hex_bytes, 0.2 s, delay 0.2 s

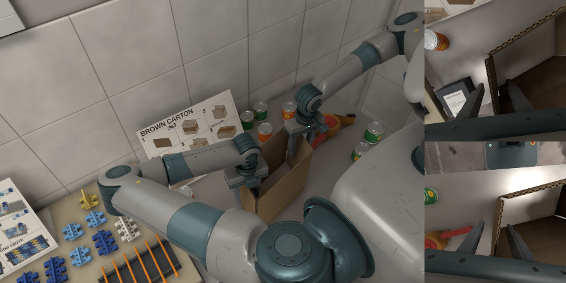R 237 910 710, 0 100 -1, -95 0 -33, 56. L 26 909 523, 0 100 0, 95 0 33, 56. Base. Camera 1077, -8 76 65, 99 10 0

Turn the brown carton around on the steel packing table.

7FD8088037FE7F27FFFF28018027FD800801808FFD800800800
